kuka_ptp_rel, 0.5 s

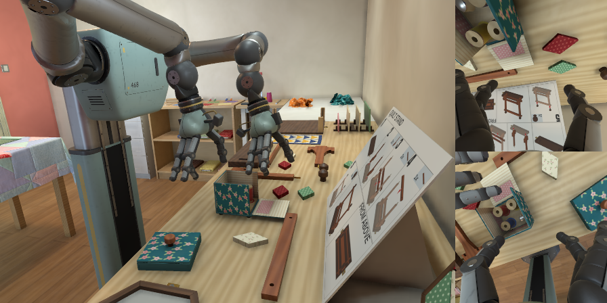R joints 118 42 -118 133 -66 -2 -76, 440 -170 145, 19 5 -98, -27 -96 -10, 89, tips 0 -56 145, 23 102 129, 0 51 147, -23 101 131. L joints 95 10 -98 91 -72 -15 65, 589 -46 120, 36 -12 -93, 27 96 -2, 115, tips 0 67 145, 23 -103 129, 0 -65 147, -23 -100 131. Torso joints 711. Camera 813 -830 397, -41 87 -28, 91 41 -6

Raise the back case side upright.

R: PTP_REL {A1 0.48, A2 16.96, A3 -2.53, A4 -2.08, A5 0.39, A6 5.56, A7 11.10}
R: GRIP(56.0)
R: SET_thumb({thumb_x 0.0, thumb_y 11.1, thumb_z -0.9})
R: SET_middle({middle_x 0.0, middle_y -17.8, middle_z 0.0})
L: PTP_REL {A1 0.38, A2 -17.27, A3 -6.70, A4 -24.21, A5 -1.17, A6 10.97, A7 12.06}
L: GRIP(114.2)
SET_torso({t1 -1.9})
